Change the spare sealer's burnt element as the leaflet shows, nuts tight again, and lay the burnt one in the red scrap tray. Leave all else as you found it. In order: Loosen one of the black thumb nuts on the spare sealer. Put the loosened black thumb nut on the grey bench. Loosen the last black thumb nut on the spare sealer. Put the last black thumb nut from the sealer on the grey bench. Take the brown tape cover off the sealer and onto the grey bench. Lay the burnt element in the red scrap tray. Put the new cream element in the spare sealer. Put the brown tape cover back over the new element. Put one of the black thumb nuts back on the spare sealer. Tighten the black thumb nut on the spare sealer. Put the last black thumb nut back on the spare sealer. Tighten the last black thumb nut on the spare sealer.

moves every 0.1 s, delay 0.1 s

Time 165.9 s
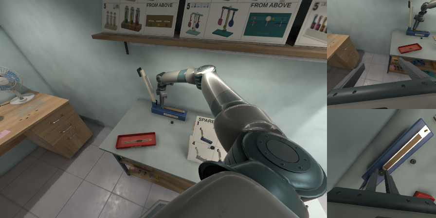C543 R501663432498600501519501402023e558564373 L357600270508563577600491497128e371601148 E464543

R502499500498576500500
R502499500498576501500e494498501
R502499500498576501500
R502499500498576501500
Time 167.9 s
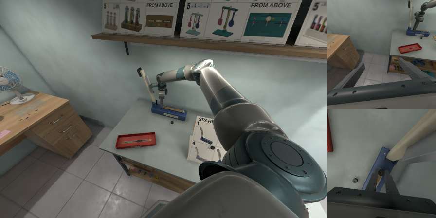C543 R501663432498600501502499600023e555559374 L357600270508563577600491497128e371602148 E464543

R503499500500501500509
hold
hold
R500499499500496500500
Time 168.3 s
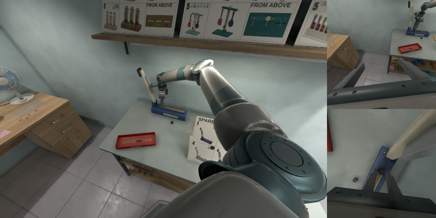C543 R501663432498600501503499600032e555559374 L357600270508563577600491497128e371602148 E464543

R500499499500476499500e495503499
R500499499501454499500
R501499499502436499500e499506500
R501499499502429500500
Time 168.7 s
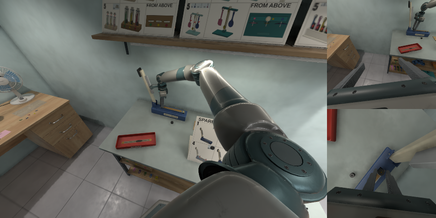C543 R501663432498600501474499597032e555559374 L357600270508563577600491497128e371602148 E464543

R501499499502426500500e499506501
R501499499501425499500
R501499499502425499500
R501499499502425499500e498505500
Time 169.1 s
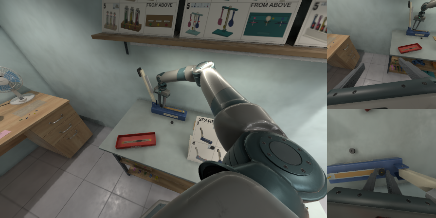C543 R501663432498600501412498547032e556560374 L357600270508563577600491497128e371601148 E464543

R501499499502425499500
R501499499502425499500
R501499499501425499500
R501499499501425499500e496506500
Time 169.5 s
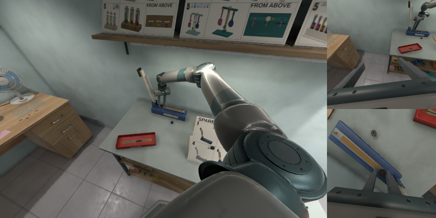C543 R501663432498600501406498466032e557562374 L357600270508563577600491497128e371602148 E464543

R501499499502425499500
R500499499502425499500
R500499499502425500500e498504500
R501499499502425499500
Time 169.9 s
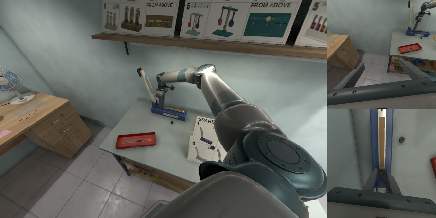C543 R501663432498600501462500407032e557564373 L357600270508563577600491497128e371602148 E464543

R501499500502426499500
R501499499502426499500
R501499499501425499500e496506500
R501499499501425499500
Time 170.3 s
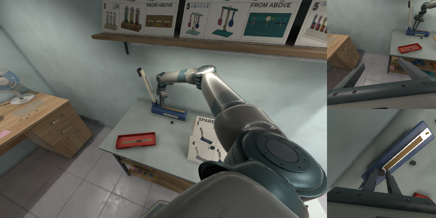C543 R501663432498600501542502409032e558565373 L357600270508563577600491497128e371602148 E464543

R501499499502425500500e497501501
R500499499502425500500
R501499499502425500500
R501499500502426500500
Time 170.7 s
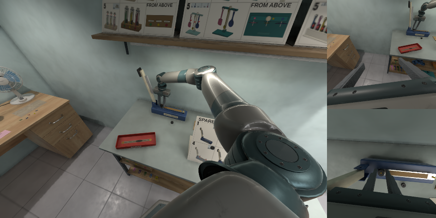C543 R501663432498600501596502471032e558565373 L357600270508563577600491497128e371602148 E464543

R501499499501433499500e497505499
R501499500501443499500
R501499499501462500500
R501499499501479500500
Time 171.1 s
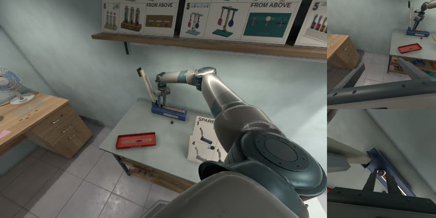C543 R501663432498600501591501542032e558567373 L357600270508563577600491497128e371602148 E464543

R501499499
R501499499500498500468
hold
hold
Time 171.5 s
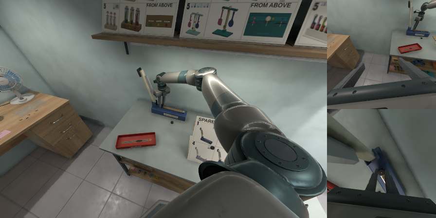C543 R501663432498600501585501553023e559567373 L357600270508563577600491497128e371602148 E464543

hold
R502499500500504500500
R502499500500523500500e495499501
R502499500499546501500
R502499500499564501500e495497501
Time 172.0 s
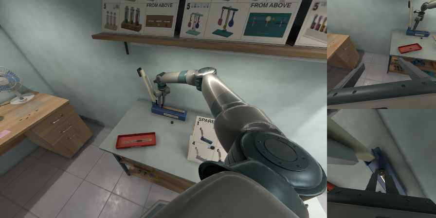C543 R501663432498600501588501548023e559567373 L357600270508563577600491497128e371602148 E464543

R502499500498573502500
R502499501498575502500
R502499501498576502500e495499501
R502499501499576501500
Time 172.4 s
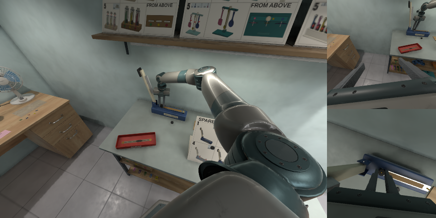C543 R501663432498600501597502477023e558566373 L357600270508563577600491497128e371602148 E464543

R502499501499576501500
R503499500499576501500e497497501
R503499500499576501500
R503499500498576501500
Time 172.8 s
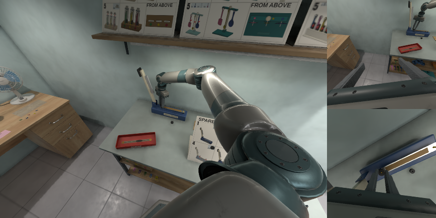C543 R501663432498600501549502413023e558565373 L357600270508563577600491497128e371601148 E464543

R503499500498576500500e494498500
R503499500498576501500
R503499500498576500500e493496500
R503499500497576501500
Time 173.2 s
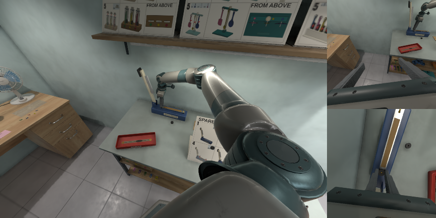C543 R501663432497600502468501405023e558564374 L357600270508563577600491497128e371602148 E464543

R503499500497576501500e491497501
R503499500497577501500
R502499500498577501500
R502499500498576501500e494497500
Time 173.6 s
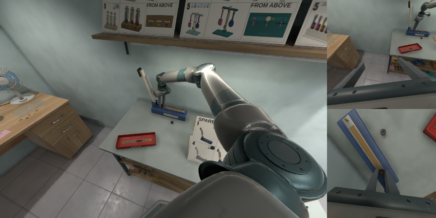C543 R501663432498600501408499460023e557562374 L357600270508563577600491497128e371602148 E464543

R502499500498576501500
R502499500498576502500
R502499500499576501500e496495499
R502499500499576501500
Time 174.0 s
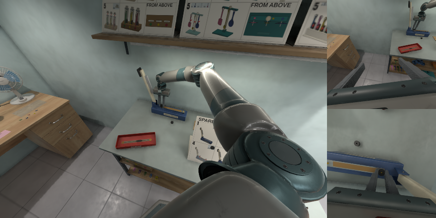C543 R501663432498600501409498541023e555561374 L357600270508563577600491497128e371601148 E464543

R502499500499575501500
R502499500499569501500e495496500
R502499500499559501500
R501499500499541501500
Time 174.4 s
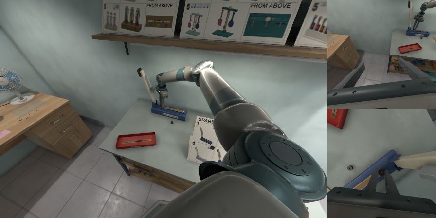C543 R501663432498600501459499591023e555560374 L357600270508563577600491497128e371602148 E464543

hold
R500499500
R500499500501503500500
hold
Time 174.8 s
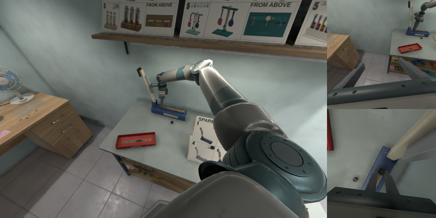C543 R501663432498600500501500600024e554559374 L357600270508563577600491497128e371601148 E464543

hold
hold
R500499500501500500520
hold
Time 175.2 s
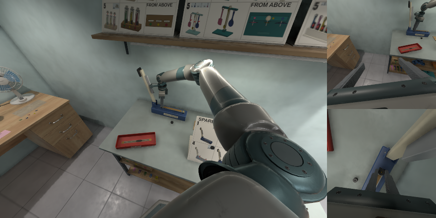C543 R501663432498600500502500600026e554559374 L357600270508563577600491497128e371601148 E464543

hold
hold
hold
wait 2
Re502510499
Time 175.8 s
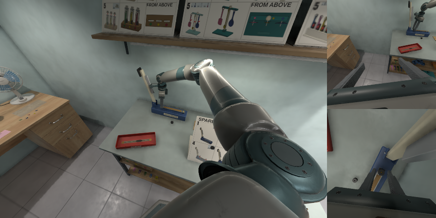C543 R501663432498600501502499600044e554558374 L357600270508563577600491497128e371601148 E464543

Re504515499
Re507519498
Re506521498
Re505521498
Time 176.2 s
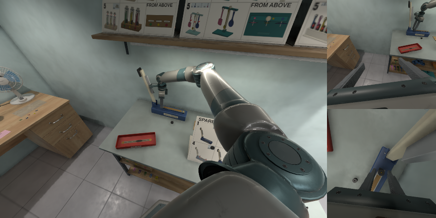C543 R501663432498600501502499600044e556562374 L357600270508563577600491497128e371602148 E464543

Re505522497
Re502521498
Re501519498
hold
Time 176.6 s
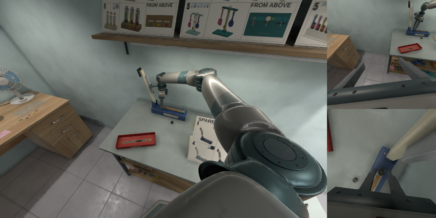C543 R501663432498600501502499600044e559568373 L357600270508563577600491497128e371602148 E464543

hold
hold
hold
R501497499
R501487499500499501500
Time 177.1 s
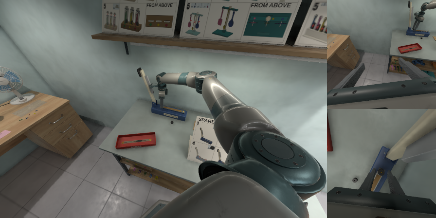C543 R501663432498600501502499600044e560571372 L357600270508563577600491497128e371602148 E464543

R502476498500495501500
R506470490500478500500
R512472481500459500500
R520482471500445499500
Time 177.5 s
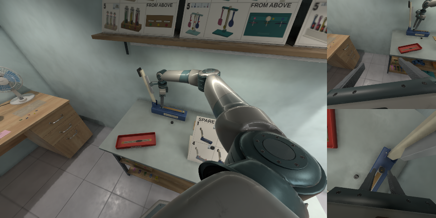C543 R502658431497600501496499600044e562568372 L357600270508563577600491497128e371602148 E464543

R524492465500439500500e539494494
R527500461500437499500e540494492
R527503460500436500500e539496491
R527504459500436499500e537498490
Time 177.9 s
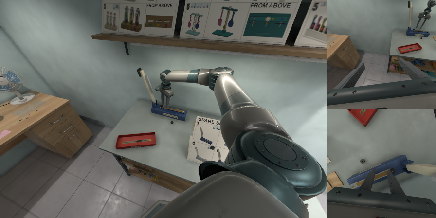C543 R509654420498600500431498572044e575565371 L357600270508563577600491497128e371602148 E464543

R527505460500436499500e536497489
R527508460500437499500
R525513463500437500500
R522523467499437499500
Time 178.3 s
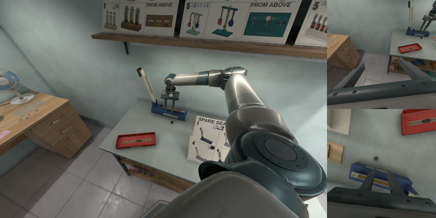C543 R518655408499600501400499509044e588564367 L357600270508563577600491497128e371601148 E464543

R517532474499436500500
R511539483500437500500e501513498
R507541490500439500500e496512500
R503535495501450500500
